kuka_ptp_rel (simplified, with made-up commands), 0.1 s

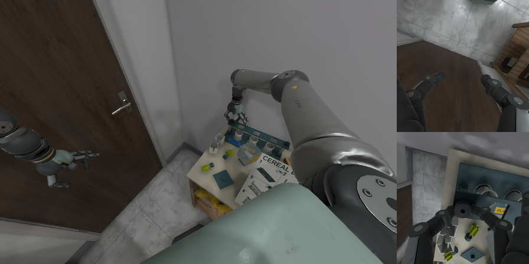R joints 93 42 -124 47 -67 21 -128, 622 -514 147, 0 -3 -100, -67 -74 2, 21, tips 0 -20 145, 23 96 135, 0 18 147, -23 95 136. L joints 107 48 -118 94 -74 10 92, 554 332 225, 0 0 -100, -74 68 0, 60, tips 0 40 145, 23 -103 129, 0 -38 147, -23 -102 129. Torso joints 783. Base. Head -25 48. Camera 127 -34 758, 60 -28 -75, -42 -91 0

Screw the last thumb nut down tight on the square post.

R: PTP_REL {A1 -1.05, A2 0.37, A3 3.06, A4 -0.47, A5 -1.35, A6 -2.05, A7 10.11}
R: GRIP(6.0)
R: SET_index({index_x 0.0, index_y -1.9, index_z 0.7})
R: SET_ring({ring_x 0.0, ring_y -2.4, ring_z 0.9})
L: GRIP(61.4)
